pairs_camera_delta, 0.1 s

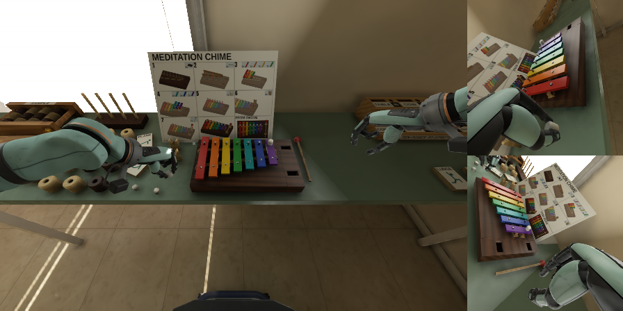R 303 -23 383, 0 64 77, -57 -63 53, 13, tips 13 21 105, 13 57 106, 5 37 62. L -180 48 457, 1 64 77, -71 54 -45, 4, tips 13 -26 105, 14 -49 106, 6 -37 55. Base. Head 0 34. Camera 1232, 0 -64 -77

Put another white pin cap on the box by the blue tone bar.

R: position x=+0 y=+0 z=+0 grip=+1 thumb thumb_x=+0 thumb_y=+0 thumb_z=+0 index index_x=+0 index_y=+0 index_z=+0 middle middle_x=+0 middle_y=+0 middle_z=+0 | L: position x=+17 y=-33 z=-29 rotation rx=-0.1 ry=+0.1 rz=+0.0 grip=-4 thumb thumb_x=+1 thumb_y=-11 thumb_z=-4 index index_x=+2 index_y=+11 index_z=-4 middle middle_x=+0 middle_y=+0 middle_z=-1 | base forward=+0 left=+0 turn_left=+0.0 | head pan=+0.1 tilt=+0.0
